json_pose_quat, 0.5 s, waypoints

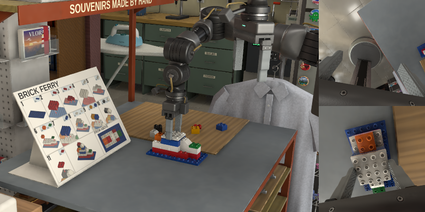R 476 -433 80, 1 -1 -100, -69 -73 0, 63. L 454 8 398, 0 0 -100, 0 -100 0, 110. Base. Camera 992 966 639, -30 -91 -30, -95 30 3
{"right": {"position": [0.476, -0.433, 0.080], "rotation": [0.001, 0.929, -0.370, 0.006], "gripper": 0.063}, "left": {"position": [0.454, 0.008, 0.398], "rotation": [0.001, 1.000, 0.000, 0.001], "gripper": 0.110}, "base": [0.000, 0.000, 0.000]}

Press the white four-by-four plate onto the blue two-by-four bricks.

{"right": {"position": [0.476, -0.433, 0.060], "rotation": [-0.001, 0.929, -0.371, 0.001], "gripper": 0.050}, "left": {"position": [0.457, 0.005, 0.397], "rotation": [0.000, 1.000, 0.000, 0.000]}}
